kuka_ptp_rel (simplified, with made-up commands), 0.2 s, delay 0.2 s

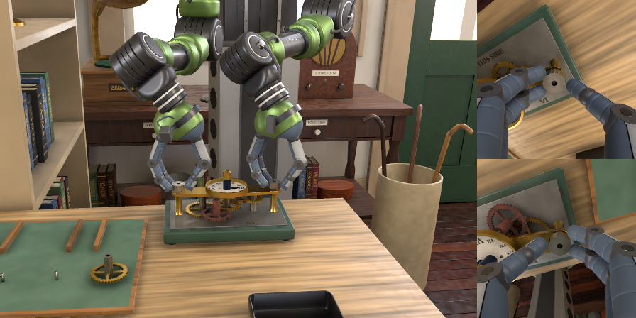R joints 34 -5 101 40 -99 87, 401 -353 96, 0 0 -100, -43 -90 0, 22, tips 0 -19 145, 12 20 147, -12 21 147. L joints -55 27 59 -39 -92 -81, 445 -177 97, 0 0 -100, 73 69 0, 22, tips 0 20 146, 12 -20 147, -12 -19 147. Torso joints 817. Base. Camera 1265 -559 441, -89 33 -32, 34 94 2

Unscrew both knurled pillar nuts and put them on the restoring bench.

R: PTP_REL {A1 -3.72, A2 -3.02, A3 2.52, A4 -11.94, A5 13.75, A6 25.03}
R: GRIP(16.5)
R: SET_thumb({thumb_x 0.0, thumb_y 3.4, thumb_z 1.0})
R: SET_index({index_x 0.0, index_y -5.4, index_z 0.0})
R: SET_middle({middle_x 0.0, middle_y -5.2, middle_z 0.1})
L: PTP_REL {A1 2.21, A2 -3.35, A3 4.73, A4 11.11, A5 12.09, A6 -25.12}
L: GRIP(15.9)
L: SET_thumb({thumb_x 0.0, thumb_y -5.8, thumb_z 0.0})
L: SET_index({index_x 0.0, index_y 6.2, index_z -0.9})
L: SET_middle({middle_x 0.0, middle_y 5.2, middle_z 0.0})
